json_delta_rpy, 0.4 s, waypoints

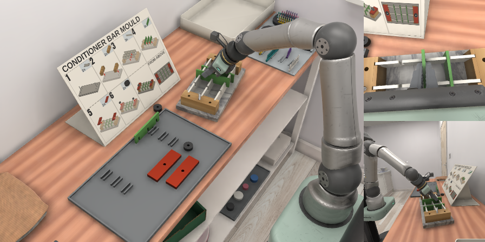R 611 -163 75, 60 12 -79, 20 -98 0, 5. Camera -25 836 1062, 41 -55 -72, -80 -60 0

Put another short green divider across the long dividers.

{"arm": {"position": {"x": -0.2, "y": -0.1, "z": -10.2}, "grip": 0.00}}
